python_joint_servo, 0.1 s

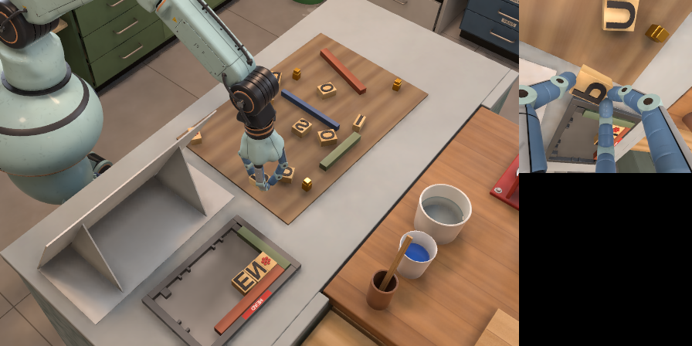R joints 82 47 77 7 46 9, 60 -639 88, -2 -15 -99, -10 -98 15, 30, tips 0 -47 146, 8 7 147, -10 6 147. Torso joints 279. Base. Camera -576 -1094 1116, 49 37 -79, 61 -79 1
arm.servo_j([1.437, 0.822, 1.352, 0.130, 0.804, 0.162])
arm.gripper.move(0.030)
arm.move_thumb(0.000, -0.047, 0.146)
arm.move_index(0.008, 0.007, 0.147)
arm.move_middle(-0.010, 0.006, 0.147)
torso.move(0.279)
base.move(0.000, 0.000, 0.000)

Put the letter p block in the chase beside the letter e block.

arm.servo_j([1.526, 0.871, 1.278, 0.140, 0.821, 0.067])
arm.gripper.move(0.015)
arm.move_thumb(0.000, -0.036, 0.144)
arm.move_index(0.008, 0.000, 0.145)
arm.move_middle(-0.009, -0.001, 0.145)
